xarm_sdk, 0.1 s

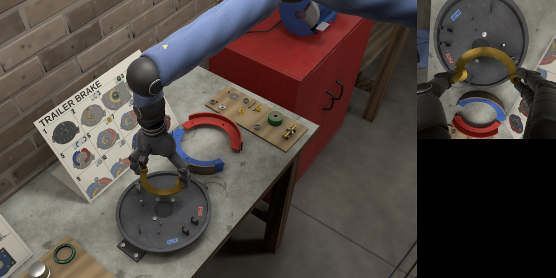R 887 -47 136, -3 1 -100, 99 -11 -3, 124, tips 0 -74 177, 15 72 178, -15 73 178. Base. Camera 519 645 1140, 21 -63 -74, -95 -30 -1
arm.set_servo_cartesian([887.0, -47.4, 135.9, -178.1, -0.4, 83.4])
arm.set_gripper_position(693)
arm.move_thumb(0.0, -74.5, 177.1)
arm.move_index(15.2, 71.7, 178.4)
arm.move_middle(-15.2, 72.5, 178.3)
base.move(0.0, 0.0, 0.0)

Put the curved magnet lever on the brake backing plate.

arm.set_servo_cartesian([878.5, 3.9, 135.6, -177.9, -0.8, 83.4])
arm.set_gripper_position(609)
arm.move_thumb(0.0, -47.5, 178.8)
arm.move_index(15.2, 47.3, 179.4)
arm.move_middle(-15.2, 47.5, 179.3)
base.move(0.0, -0.1, 0.0)
